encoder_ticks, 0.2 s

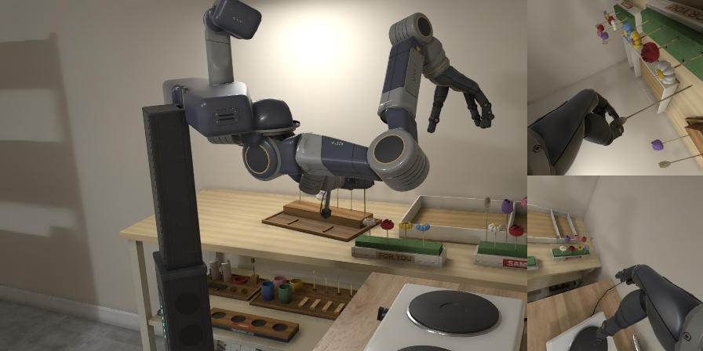R joints 55 96 -41 94 72 -109 34, 486 -294 494, 1 1 -100, 100 -8 1, 96, tips 15 -12 123, 21 106 124, 4 106 125, -13 107 122, -28 104 102. L joints 48 69 -122 113 -24 -89 30, 521 239 230, 58 78 -25, -81 58 -7, 3, tips 15 -35 124, 15 -62 125, 7 -45 63, -10 -42 56, -22 -41 51. Torso joints 707. Base. Camera -287 -1393 743, 27 93 -25, 95 -30 -7
2674,3135,1581,3116,2872,803,2440,96,15,-12,123,21,106,124,4,106,125,-13,107,122,-28,104,102,2597,2835,666,3339,1776,1030,2392,3,15,-35,124,15,-62,125,7,-45,63,-10,-42,56,-22,-41,51,707,0,0,2048

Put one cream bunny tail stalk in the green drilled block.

2674,3135,1581,3116,2872,803,2440,96,15,-12,123,21,106,124,4,106,125,-13,107,122,-28,104,102,2488,2783,691,3281,1767,891,2324,0,16,-46,120,17,-52,122,7,-44,64,-10,-42,56,-21,-40,52,707,0,0,2048
